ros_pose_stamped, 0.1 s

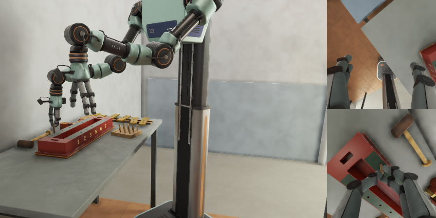R 553 -308 888, 5 -10 -99, -1 -99 10, 0, tips 0 -6 145, 12 10 146, -12 1 144. L 601 155 1055, 0 0 -100, 0 -100 0, 126, tips 0 75 145, 12 -74 147, -12 -74 147. Base. Camera 923 969 1222, -63 -75 -20, -77 64 2
right_pose: {position: {x: 0.5531, y: -0.3081, z: 0.8877}, orientation: {x: 0.998, y: -0.002, z: 0.026, w: 0.051}}
right_gripper: {position: 0.0000}
right_thumb: {thumb_x: 0.0000, thumb_y: -0.0057, thumb_z: 0.1448}
right_index: {index_x: 0.0115, index_y: 0.0099, index_z: 0.1459}
right_middle: {middle_x: -0.0115, middle_y: 0.0015, middle_z: 0.1439}
left_pose: {position: {x: 0.6009, y: 0.1546, z: 1.0547}, orientation: {x: -1.000, y: 0.000, z: 0.001, w: 0.000}}
left_gripper: {position: 0.1261}
left_thumb: {thumb_x: 0.0000, thumb_y: 0.0751, thumb_z: 0.1454}
left_index: {index_x: 0.0115, index_y: -0.0741, index_z: 0.1465}
left_middle: {middle_x: -0.0115, middle_y: -0.0741, middle_z: 0.1465}
base: {forward: 0.0000, left: 0.0000, turn_left: 0.000}

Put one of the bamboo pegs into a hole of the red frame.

right_pose: {position: {x: 0.5526, y: -0.3093, z: 0.8834}, orientation: {x: 0.999, y: -0.002, z: 0.024, w: 0.046}}
right_thumb: {thumb_x: 0.0000, thumb_y: 0.0059, thumb_z: 0.1393}
right_index: {index_x: 0.0115, index_y: -0.0066, index_z: 0.1382}
right_middle: {middle_x: -0.0115, middle_y: -0.0042, middle_z: 0.1409}
left_pose: {position: {x: 0.6008, y: 0.1545, z: 1.0548}, orientation: {x: -1.000, y: 0.000, z: 0.001, w: 0.000}}
base: {forward: -0.0002, left: -0.0001, turn_left: 0.000}
